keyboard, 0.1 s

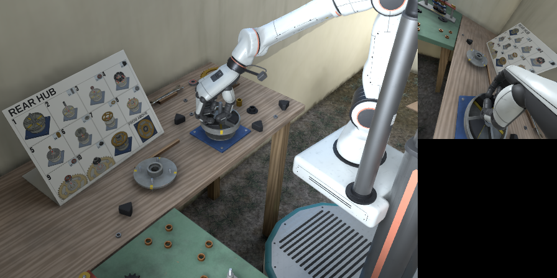R 6 880 1150, 0 100 -2, -95 -1 -31, 0, tips 25 54 152, 26 79 155, 9 62 105, -14 57 94, -31 56 85. Base. Camera 957, -1 64 77, 100 1 0

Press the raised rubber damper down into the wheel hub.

> f3 thumb 1 5 -2 index 1 -5 -3 middle 0 -1 -1 ring 0 0 -1 little 0 0 -1
